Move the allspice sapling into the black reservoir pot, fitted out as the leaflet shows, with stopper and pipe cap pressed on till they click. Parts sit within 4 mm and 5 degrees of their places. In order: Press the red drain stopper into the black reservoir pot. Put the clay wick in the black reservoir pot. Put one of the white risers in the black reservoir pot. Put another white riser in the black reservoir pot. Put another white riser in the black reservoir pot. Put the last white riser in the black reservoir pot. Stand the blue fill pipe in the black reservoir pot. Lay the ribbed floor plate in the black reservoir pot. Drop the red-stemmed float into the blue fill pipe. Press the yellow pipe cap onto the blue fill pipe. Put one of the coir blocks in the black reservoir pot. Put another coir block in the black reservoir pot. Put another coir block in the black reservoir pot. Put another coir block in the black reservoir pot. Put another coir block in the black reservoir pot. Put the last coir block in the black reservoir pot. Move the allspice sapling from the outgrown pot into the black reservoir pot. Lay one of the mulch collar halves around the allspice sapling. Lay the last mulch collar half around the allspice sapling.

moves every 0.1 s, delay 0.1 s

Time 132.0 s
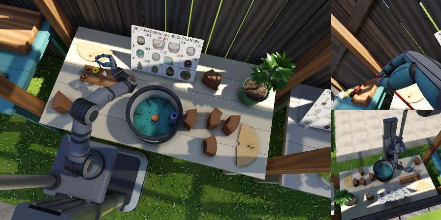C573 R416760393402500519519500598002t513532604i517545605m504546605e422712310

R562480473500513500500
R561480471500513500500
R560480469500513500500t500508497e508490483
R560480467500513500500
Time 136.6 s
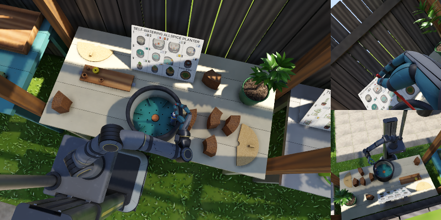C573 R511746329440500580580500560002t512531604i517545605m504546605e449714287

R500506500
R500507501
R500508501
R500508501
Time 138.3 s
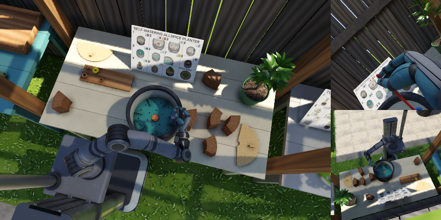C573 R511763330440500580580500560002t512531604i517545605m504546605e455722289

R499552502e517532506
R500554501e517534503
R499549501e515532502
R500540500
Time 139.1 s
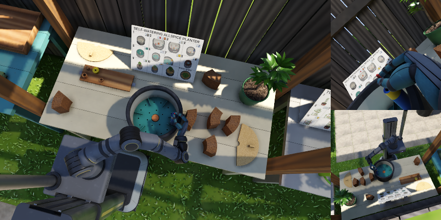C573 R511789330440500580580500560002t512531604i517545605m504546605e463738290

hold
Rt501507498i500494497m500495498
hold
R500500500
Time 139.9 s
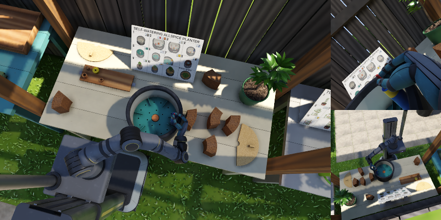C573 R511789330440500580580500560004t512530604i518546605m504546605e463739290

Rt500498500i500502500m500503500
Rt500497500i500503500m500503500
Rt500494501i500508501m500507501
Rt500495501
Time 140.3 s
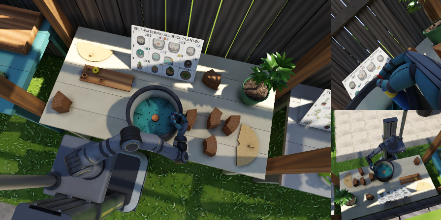C573 R511789330440500580580500560011t512527604i518550605m503550605e463739290

Rm500505500
Ri500503500m500503500
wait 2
R500491501t501496500i500504500m500505500
R500475501t501490500i500510500m500510500e495480493
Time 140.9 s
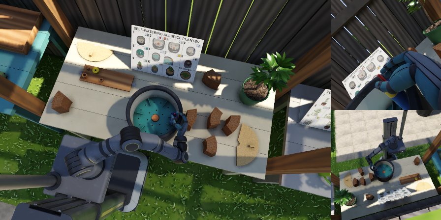C573 R511789330440500580580500560020t512523605i518556605m503556605e462738290

R494460505499499499500t500485500i500515500m500515500
R483452512498497497500t500486500i500514500m500514500
R469461523495493495500t500490500m500509500
R456480533491489493500
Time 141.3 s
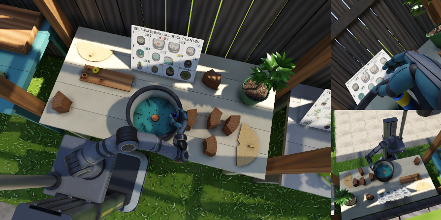C573 R508777332439502579579500561050t513509605i518571605m503571605e457726290

R449500539488486490500
R445512542486483487500
R444518543486481484500
R444520543486480483500e471488525
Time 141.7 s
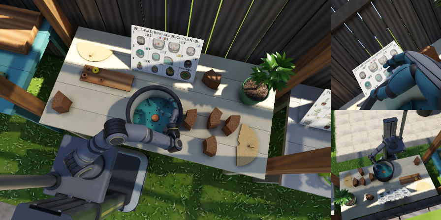C573 R491777344428519567568500573055t513505605i518573605m503573605e447718297

R444520543486480482500
R444520544487480482500
R443519543488480481500
R443519543489480480500
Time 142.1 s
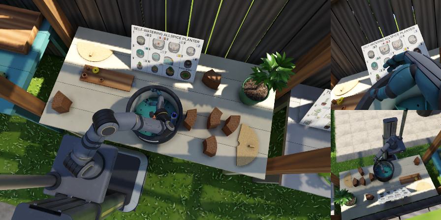C573 R472785357422543545550500587055t513505605i518573605m503573605e437715304

R442519543491480479500
R442520543492480479500
R442520543493480479500e465498517
R442520543494481478500
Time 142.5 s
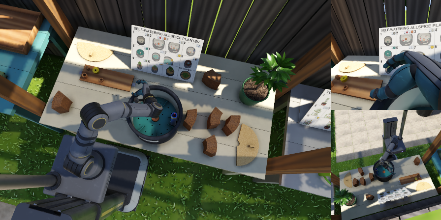C573 R452792371427565522528500596055t513505605i518573605m503573605e426713309

R441520543496481478500
R441520543497481478500
R441520542498480478500
R441520542500480477500
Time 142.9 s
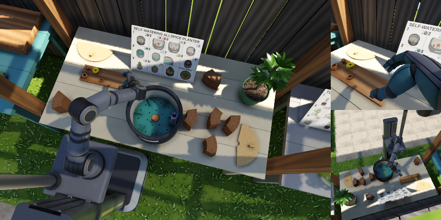C573 R433799384443582504506500600055t513505605i518573605m503573605e415714314

R440520542501480477500e465513516
R440521541503481477500e464517517
R440521541504481478500
R440521540505481478500
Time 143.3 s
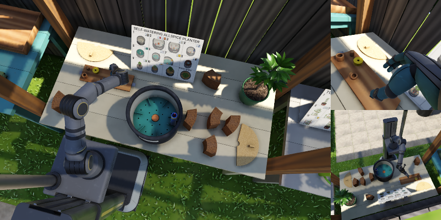C573 R414807397467594494483500599055t513505605i518573605m503573605e404720320

R440521540506481479500
R440522540507482481500
R445528537506485484500
R453538532505489488500
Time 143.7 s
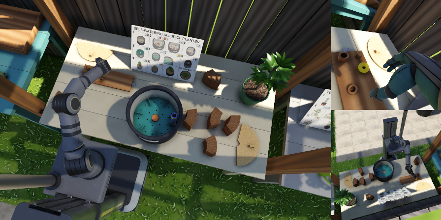C573 R395814410491599496462500593055t513505605i518573605m503573605e394730325

R466545523504493492500
R481544513
R493534506e497529507
R500520502e501516504
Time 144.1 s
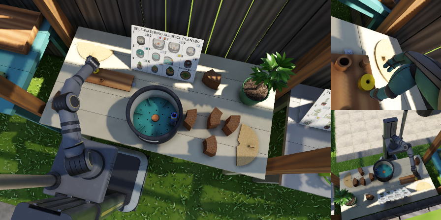C573 R383828418500600499455501589055t513505605i518573605m503573605e390743329

Re499507501
hold
hold
R501499499
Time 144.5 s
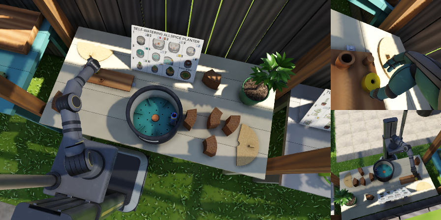C573 R383832418500600500455500589055t513505605i518573605m503573605e390745329

hold
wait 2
Rt500498500i500503500m500501500
Rt500494500i500508500m501505500
Rt500488499i501510500m501511500
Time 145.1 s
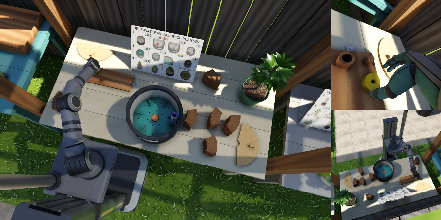C573 R383832418500600500455500589057t513505605i518574605m503574605e390745329

Rt500486499i502513499m502514500
Rm501512500
hold
hold
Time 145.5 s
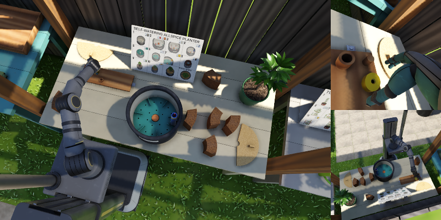C573 R383832418500600500455500589081t513491603i520589604m505588606e390745329

hold
R500510499t500507501i500498501m500497500
R500519499t500513501i500492501m500492500
R500525499t500515501i500488501m500488500
R500523499t500506500i500495500m500496500
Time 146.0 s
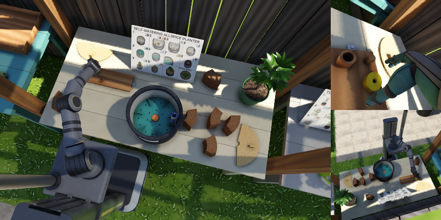C573 R383835418500600500455500589073t513498604i520584606m505585606e391748330

R500516499t500505500i500497500m500496500
R501508500t500506500i500496500m500496500
R501503500t500507500
Rt500506500m500495500
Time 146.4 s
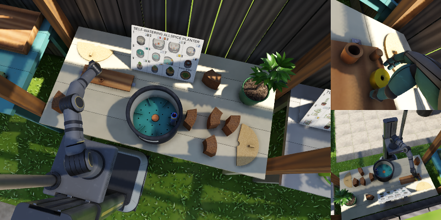C573 R383841418500600500455500589059t513507605i520577606m505578606e391751330

Rt500504500i500496500m500495500
Rt500504500i500496500m500495500
Rt500504500i500496500m500495500
Ri500496500m500495500
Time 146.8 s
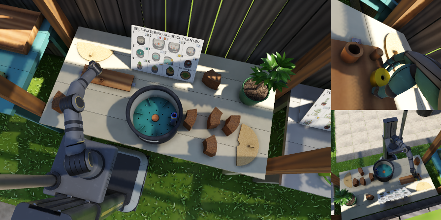C573 R383841418500600500455500589048t513512605i520572606m505572606e391751330

Rt500503500i500496500m500495500
Rt500503500i500495500m500495500
Rt500503500i500496500m501495500
Rt500503500i500495500m501494500
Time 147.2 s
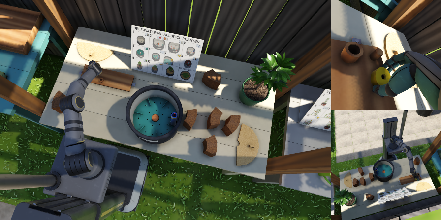C573 R383841418500600500455500589039t513515605i520567606m505567606e391751330

Rt500499500i500495500m500499500
Ri500499500m500499500
Rt500507499i500498500m500497499
Rt501515497i499496499m500493498
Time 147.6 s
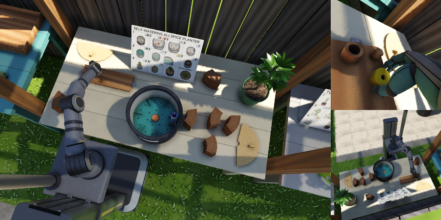C573 R383841418500600500455500589038t513514605i520565606m506564606e391751330

Rt501516497i499494499m500493498
Rt501515497i499492499m499491498
hold
hold
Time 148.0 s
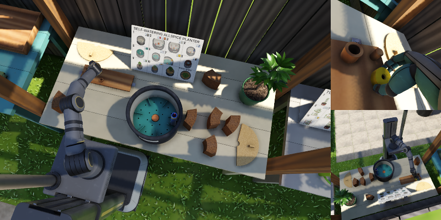C573 R383841418500600500455500589035t513516604i520564606m505564606e391751330

Rt500512498i500494499m500493498
hold
R501499499
Ri499495499
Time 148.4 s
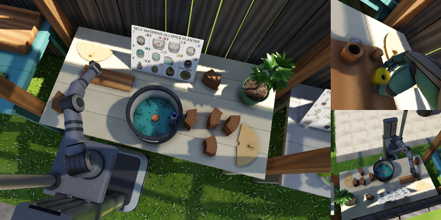C573 R383841418500600500455500589035t513516604i520563605m505563605e391751330

hold
hold
R502484499
R504469498
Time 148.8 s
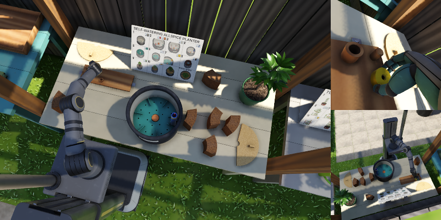C573 R383840417500600500455500589035t513516604i520564605m505563605e391750330

R511452495500501500500
R521446491500503500500
R535449485500506500500t500513497e504452485
R547457480500509500500t500515497i499494499m500493498e508456484
